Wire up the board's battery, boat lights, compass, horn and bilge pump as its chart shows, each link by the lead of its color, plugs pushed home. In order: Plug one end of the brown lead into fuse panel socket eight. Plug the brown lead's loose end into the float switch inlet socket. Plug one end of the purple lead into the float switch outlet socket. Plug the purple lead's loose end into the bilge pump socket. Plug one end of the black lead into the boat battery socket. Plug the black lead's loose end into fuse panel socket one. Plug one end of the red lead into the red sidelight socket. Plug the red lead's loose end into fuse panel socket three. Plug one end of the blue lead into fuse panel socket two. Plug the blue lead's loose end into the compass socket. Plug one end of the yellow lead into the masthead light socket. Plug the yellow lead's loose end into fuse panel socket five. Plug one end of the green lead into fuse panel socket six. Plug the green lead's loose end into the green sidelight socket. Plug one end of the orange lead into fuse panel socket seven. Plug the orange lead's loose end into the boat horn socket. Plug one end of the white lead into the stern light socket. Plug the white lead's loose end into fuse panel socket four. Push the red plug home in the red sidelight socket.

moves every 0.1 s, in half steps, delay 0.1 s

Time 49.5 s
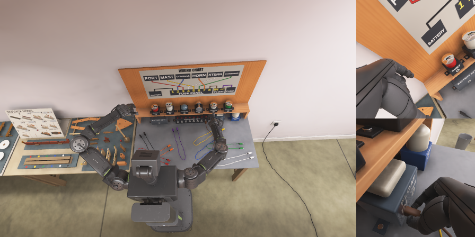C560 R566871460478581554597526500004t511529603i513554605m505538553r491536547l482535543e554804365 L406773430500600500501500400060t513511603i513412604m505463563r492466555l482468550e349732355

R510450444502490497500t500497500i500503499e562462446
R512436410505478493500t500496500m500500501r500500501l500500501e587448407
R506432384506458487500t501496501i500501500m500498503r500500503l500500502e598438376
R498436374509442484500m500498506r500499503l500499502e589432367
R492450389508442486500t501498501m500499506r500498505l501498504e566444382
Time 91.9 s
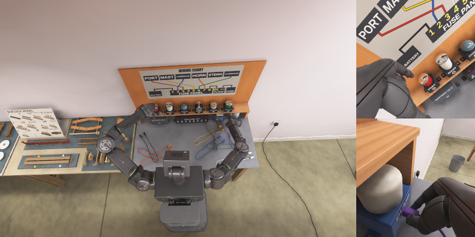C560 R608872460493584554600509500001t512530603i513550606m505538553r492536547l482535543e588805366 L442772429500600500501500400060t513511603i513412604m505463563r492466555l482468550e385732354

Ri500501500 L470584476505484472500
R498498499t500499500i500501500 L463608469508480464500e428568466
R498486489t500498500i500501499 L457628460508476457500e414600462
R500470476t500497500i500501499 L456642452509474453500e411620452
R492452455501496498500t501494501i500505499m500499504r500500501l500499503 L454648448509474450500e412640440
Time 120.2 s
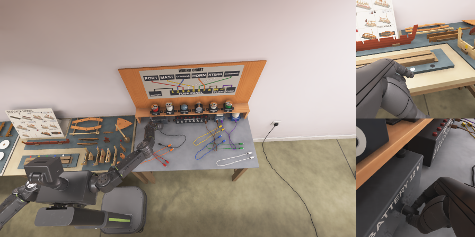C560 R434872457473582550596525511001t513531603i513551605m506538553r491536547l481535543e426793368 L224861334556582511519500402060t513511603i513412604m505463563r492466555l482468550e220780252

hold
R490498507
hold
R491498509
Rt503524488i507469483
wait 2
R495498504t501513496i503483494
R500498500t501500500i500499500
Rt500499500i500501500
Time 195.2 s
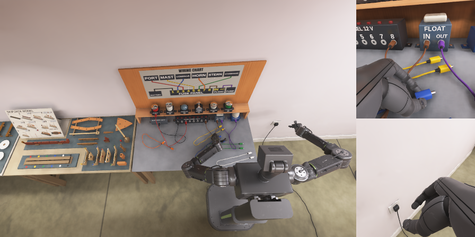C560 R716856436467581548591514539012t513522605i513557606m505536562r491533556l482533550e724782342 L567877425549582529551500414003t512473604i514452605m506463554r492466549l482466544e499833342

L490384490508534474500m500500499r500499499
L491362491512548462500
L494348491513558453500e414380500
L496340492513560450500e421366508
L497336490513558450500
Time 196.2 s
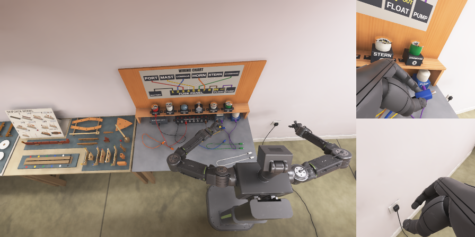C560 R715856436467581548591514539012t513522605i513557606m505536562r491533556l482533550e724782342 L566823421586550498498499400003t512473604i513452605m506463552r491464547l482465543e476794344

L507326483501524488500
L507326483501524491500
L506328485501524491500
L505328486500518490500e512462535
L504328488500512490500
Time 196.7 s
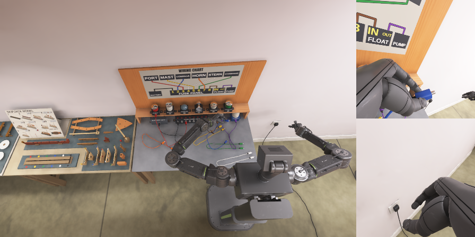C560 R715856436467581548591514539012t513522605i513557606m505536562r491533556l482533550e724782342 L567789418588545485483500401003t512473604i513452605m506463552r491464547l482465543e476786347

L502328487499504487500
L501330488499496487500
L500330490499490484500
L500330490499486484500e520444534
L500332490499486484500e523438533
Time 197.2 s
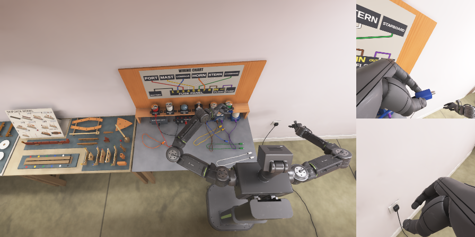C560 R715856436467581548591514539012t513522605i513557606m505536562r491533556l482533550e724781342 L568755417591538482480500402003t512473604i513452605m506463552r491464547l482465543e479777354

L500330490499486484500e525430530
L500330490499486484500
L500330490499484484500
L500332490499484484500
L500332490499484484500
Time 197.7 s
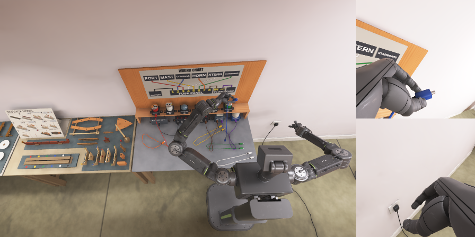C560 R715856436467581548591514539012t513522605i513557606m505536562r491533556l482533550e725782342 L568722416595528490490500401003t512473604i513452605m506463552r491464547l482465543e484763360

L501344491500486486500
L501360491500486486500e547420513
L501386491501490488500e540432506
L500412493500492490500
L499444494
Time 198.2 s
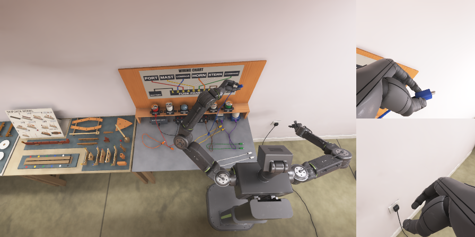C560 R715856436467581548591514539012t513522605i513557606m505536562r491533556l482533550e724782342 L568692415598520499499500400003t512473604i513452605m506463552r491464547l482465543e493747364

L498472496501496496500
L497488498
hold
hold
hold
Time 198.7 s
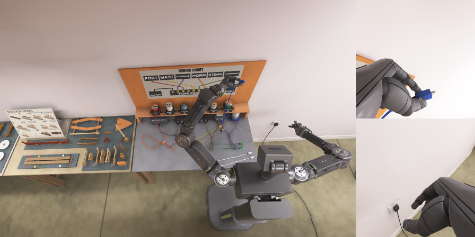C560 R715856436467581548591514539012t513522605i513557606m505536562r491533556l482533550e724782342 L569685415599517501501500400003t512473604i513452605m506463552r491464547l482465543e496743364

hold
hold
hold
hold
hold
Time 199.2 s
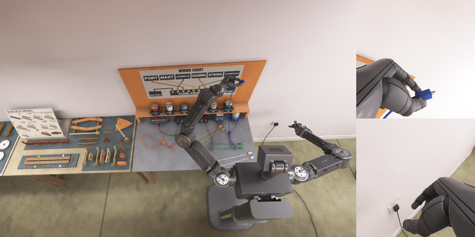C560 R715856436467581548591514539012t513522605i513557606m505536562r491533556l482533550e724782342 L569685415599517501501500400003t512473604i513452605m506463552r491464547l482465543e496743364

hold
hold
hold
hold
hold
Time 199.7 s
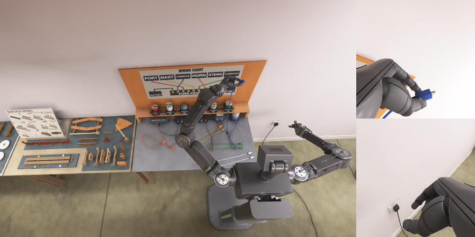C560 R715856436467581548591514539012t513522605i513557606m505536562r491533556l482533550e724782342 L568685415599517501501500400003t512473604i513452605m506463552r491464547l482465543e496743364

hold
hold
hold
hold
hold
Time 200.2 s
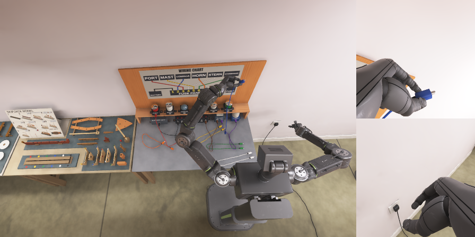C560 R715856436467581548591514539012t513522605i513557606m505536562r491533556l482533550e724782342 L568685415599517501501500400003t512473604i513452605m506463552r491464547l482465543e496743364

hold
hold
hold
hold
hold
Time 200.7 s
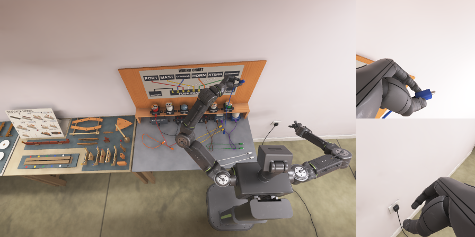C560 R715856436467581548591514539012t513522605i513557606m505536562r491533556l482533550e724782342 L568685415599517501501500400003t512473604i513452605m506463552r491464547l482465543e496743364

hold
hold
hold
hold
hold
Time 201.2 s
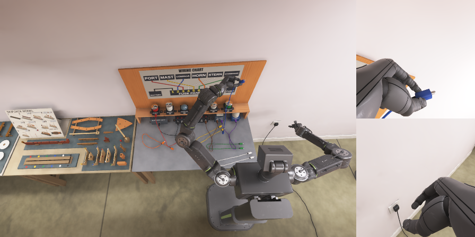C560 R715856436467581548591514539012t513522605i513557606m505536562r491533556l482533550e724782342 L568685415599517501501500400003t512473604i513452605m506463552r491464547l482465543e496743364

hold
hold
hold
hold
hold
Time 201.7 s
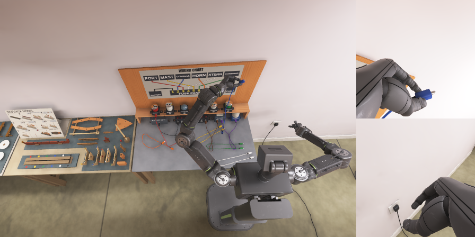C560 R715856436467581548591514539012t513522605i513557606m505536562r491533556l482533550e724782342 L568685415599517501501500400003t512473604i513452605m506463552r491464547l482465543e496743364

hold
hold
hold
hold
hold
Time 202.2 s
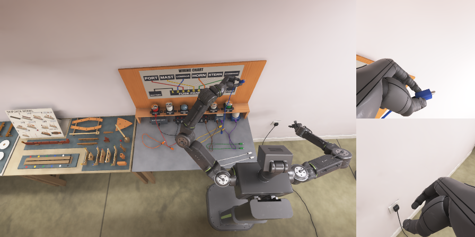C560 R715856436467581548591514539012t513522605i513557606m505536562r491533556l482533550e724782342 L568685415599517501501500400003t512473604i513452605m506463552r491464547l482465543e496743364

hold
hold
hold
hold
hold
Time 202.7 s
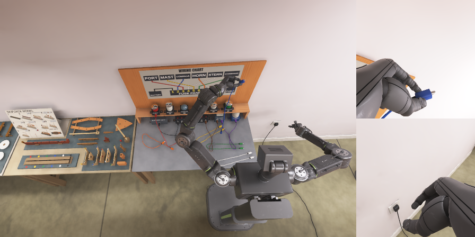C560 R715856436467581548591514539012t513522605i513557606m505536562r491533556l482533550e724782342 L568685415599517501501500400003t512473604i513452605m506463552r491464547l482465543e496743364

hold
hold
hold
hold
hold
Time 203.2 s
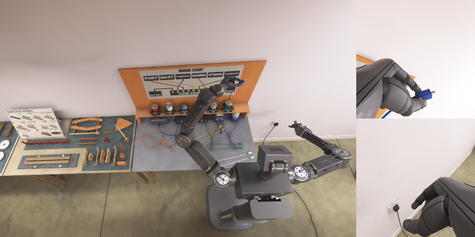C560 R715856436467581548591514539012t513522605i513557606m505536562r491533556l482533550e724782342 L568685415599517501501500400003t512473604i513452605m506463552r491464547l482465543e496743364

hold
hold
hold
hold
hold
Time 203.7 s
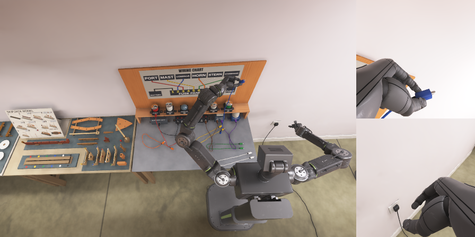C560 R715856436467581548591514539012t513522605i513557606m505536562r491533556l482533550e724782342 L568685415599517501501500400003t512473604i513452605m506463552r491464547l482465543e496743364

hold
hold
hold
hold
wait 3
L496500495
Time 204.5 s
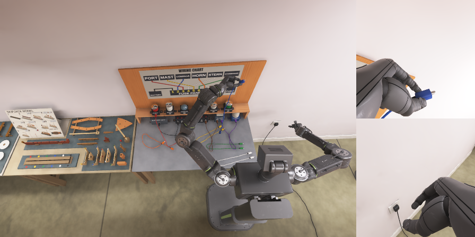C560 R715856436467581548591514539012t513522605i513557606m505536562r491533556l482533550e724782342 L568685415599517501501500400003t512473604i513452605m506463552r491464547l482465543e496743364

L489500492499498502500
L478502487500496503500
L461506480499494504500
L446512472501492506500
L429522465499488509500
L414534459499486509500
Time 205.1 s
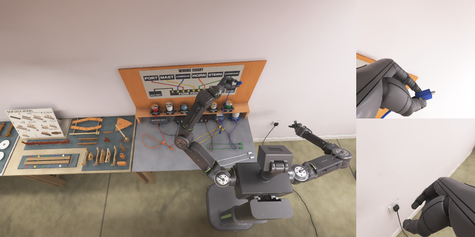C560 R716856436467581548591514539012t513522605i513557606m505536562r491533556l482533550e724782342 L564686413598519504504500400003t512473604i513452605m506463552r491464547l482465543e493744362

L397546452497484510500
L384558445498482513500
L379574442497482515500
L381588443497482515500
L392608448498482513500
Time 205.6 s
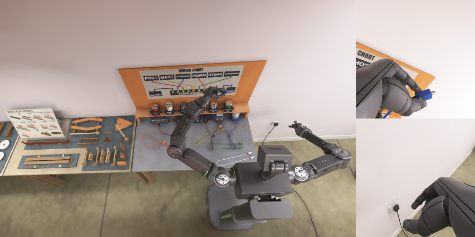C560 R715856436467581548591514539012t513522605i513557606m505536562r491533556l482533550e724782342 L544696405596526515515500401003t512473604i513452605m506463552r491464547l482465543e481752350

L406624453498484513500
L423644460497488510500
L437656468497490510500
L443644477496492509500
L440624485494490513500e494540383
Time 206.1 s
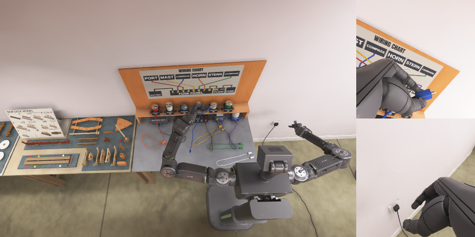C560 R715856436467581548591514539012t513522605i513557606m505536562r491533556l482533550e724782342 L526721397591532525526500403003t512473604i513452605m506463552r491464547l482465543e470769325

L433612492492490514500e501534408
L425614496493488517500
L417622496492486519500
L413626495491484520500
L411628494491484520500
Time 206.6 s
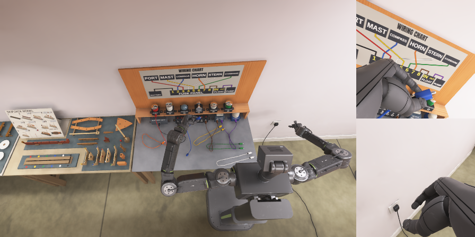C560 R715856437467581548591514539012t513522605i513557606m505536562r491533556l482533550e724782342 L512746396586541530533499406003t512473604i513452605m506463552r491464547l482465543e470777304

L411628494491484520500
L411630494491484520500
L410630495491484520500e517516456
L413630498489484522500
L418632501489484522500
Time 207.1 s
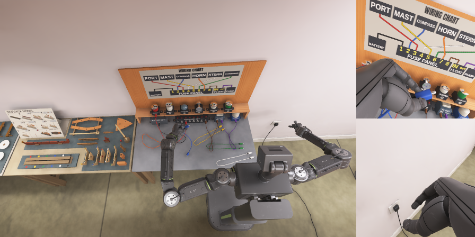C560 R715856436467581548591514539012t513522605i513557606m505536562r491533556l482533550e724782342 L494771396576554536543499410003t512473604i513452605m506463552r491464547l482465543e474780290

L432638513488480524500
L447640526485476524500
L472642544483474525500
L491640557483472525500e480472549
L507638566481468523500e475480570
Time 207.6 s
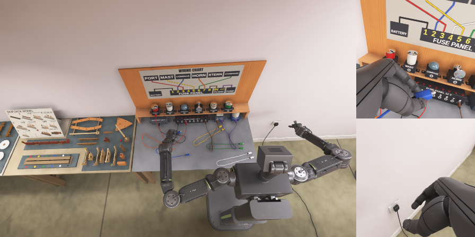C560 R715856436467581548591514539012t513522605i513557606m505536562r491533556l482533550e724782342 L481799400562567540555499416003t512473604i513452605m506463552r491464547l482465543e474779289

L515636572482466522500e473494591
L519634577482458515500
L521632581483450507500
L520628585485438497500
L520626590485428490500
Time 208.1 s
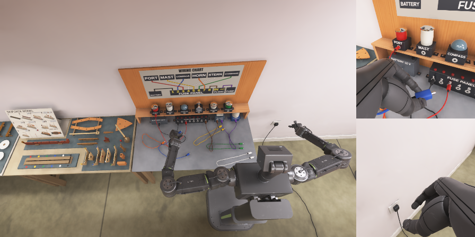C560 R715856436467581548591514539012t513522605i513557606m505536562r491533556l482533550e724782342 L482827414544580542573495432003t512473604i513452605m506463552r491464547l482465543e470777306

L517624593487420484500
L517624593488416479500e530534680
L516624595489418480500e548540681
L515620596491426481500
L513608592492446487500
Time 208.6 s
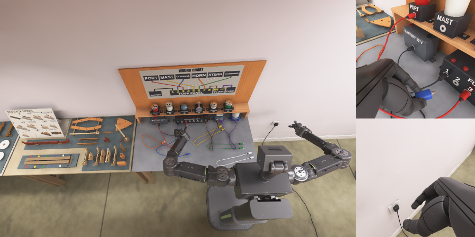C560 R715856437467581548591514539012t513522605i513557606m505536562r491533556l482533550e724782342 L484853432529581551595480477003t512473604i513452605m506463552r491464547l482465543e472783338

L511592589496464492500
L507566576
L505542562
L503520541
hold
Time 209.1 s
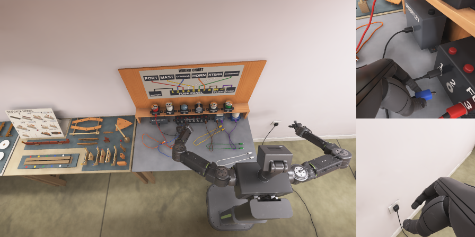C560 R715856437467581548591514539012t513522605i513557606m505536562r491533556l482533550e725782342 L485871449521581554597474501003t512473604i513452605m506463552r491464547l482465543e485792361

hold
hold
hold
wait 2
L501498498
L503498500
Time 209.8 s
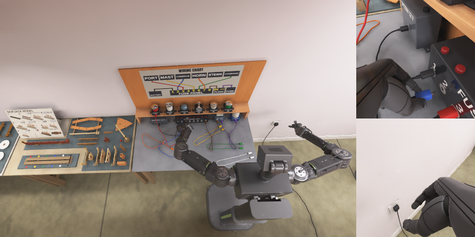C560 R715856436467581548591514539012t513522605i513557606m505536562r491533556l482533550e725782342 L486872452520581555597474502003t512473604i513452605m506463552r491464547l482465543e487794363

hold
hold
hold
L498498506503494500500t503479491i504519491
L498498513503490500500t502481493i503517493
L498498516503490500500t502483494i503515494
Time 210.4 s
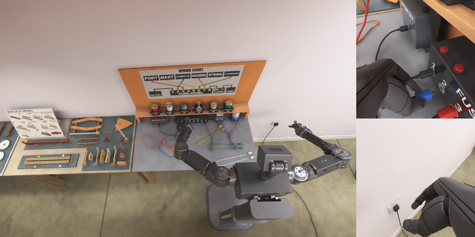C560 R715856436467581548591514539012t513522605i513557606m505536562r491533556l482533550e725782342 L486872452520581555597474503003t512473604i513452605m506463552r491464547l482465543e487794364

L500498514t502485494i503514494
L501500513t502486495i501514494
L499500512t503487496i500513495
hold
L498498503
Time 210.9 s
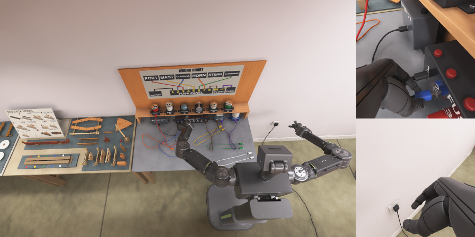C560 R715856436467581548591514539012t513522605i513557606m505536562r491533556l482533550e725782342 L486872455518580557596474507003t511472604i513451605m506463552r491464547l482465543e490795366

Lt503488496i502513495
hold
hold
L508498503t505481493i504520491m500500501r500500501
L514496505t506472487i506529485
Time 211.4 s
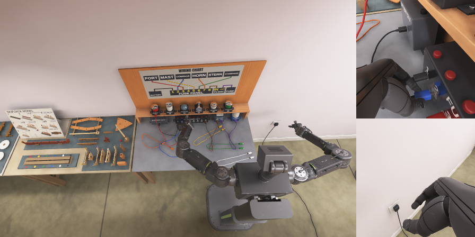C560 R715856436467581548591514539012t513522605i513557606m505536562r491533556l482533550e725782342 L485871456518580557596474507003t511472604i513451606m506463552r491464547l482465543e490795367

L517494510t506471486i506529484
L518494513
L514494515r500500499
L508496516t504473487m500500499
L503498517
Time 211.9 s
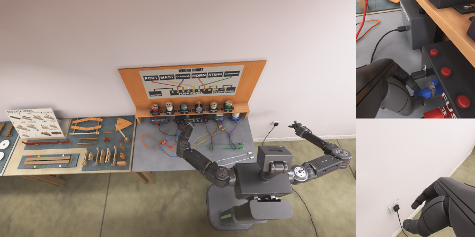C560 R715856436467581548591514539012t513522605i513557606m505536562r491533556l482533550e724782342 L487871456517581557596474508001t513470603i513450606m506463553r491464547l482465543e491795368

L498500516e512498514
hold
L504500515
L507498515
L510496514
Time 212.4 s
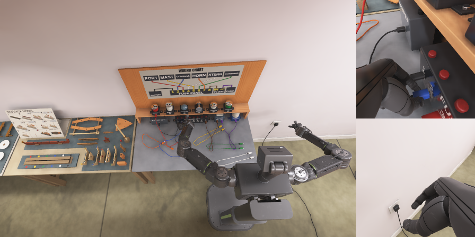C560 R715856436467581548591514539012t513522605i513557606m505536562r491533556l482533550e724782342 L486871457517581557596474508001t510469603i513450606m506463552r491464547l482465543e493795369

hold
hold
L509496509t507475488
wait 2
L502498504t503487495i503517494
L497500500t499500500i500501500
L497500498t500501500i500499500
L495498497t500501500i500499500
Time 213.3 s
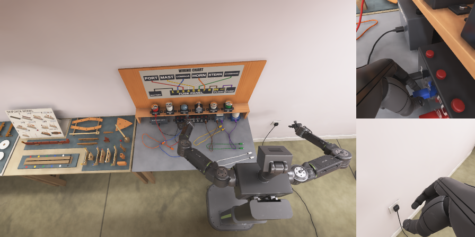C560 R715856436467581548591514539012t513522605i513557606m505536562r491533556l482533550e724782342 L487871458517581557596474507002t510470603i513448606m506463552r491464547l482465543e493795369

L494486488t501502500i500499500
L492472477t501502500i500498500
L489458453502504501500t502506500i500495499m500501504r500501503l500501502
L490450427500512503500t502505501i500496499l501502503
L496452399501532506500i500498499m499501506r500501506l500502504
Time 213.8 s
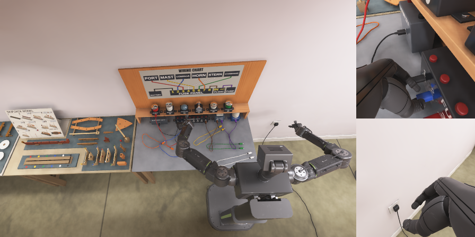C560 R715856437467581548591514539012t513522605i513557606m505536562r491533556l482533550e725782341 L486868456518580557596474506007t511474603i513445606m506463553r491464547l482465543e489793366

L505458379501552508500m499500505r500501504
L514468363504568512500m500500505r500500503
L518474356505578513500m500499503r500500502l501500501
L522480354505582513500m500500502l501500501
L522486354506582512500l501500501
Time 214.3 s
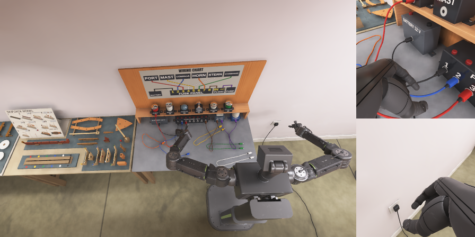C560 R715856436467581548591514539012t513522605i513557606m505536562r491533556l482533550e725782342 L486861433530581551595481475012t512478604i513443605m505464561r491465553l482467547e474786342

L522492354509584511500m500500501r500500501l500500501
L523498352510584510500l500500502
L523502352513584509500
L522506354513582509500r500501501
L520512365513576506500
